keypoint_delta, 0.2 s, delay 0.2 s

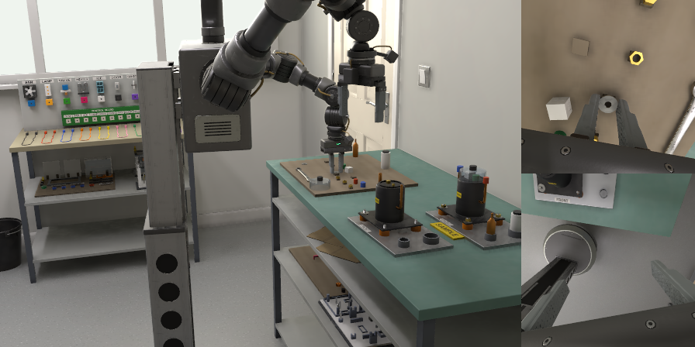R 235 274 1447, 0 100 0, 59 0 -81, 110. L 270 632 2215, 0 100 0, -97 0 -24, 24. Base. Camera 666, -1 28 96, 100 3 0

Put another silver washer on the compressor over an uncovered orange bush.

R500500500 L504464487503500501495500498 B500500500
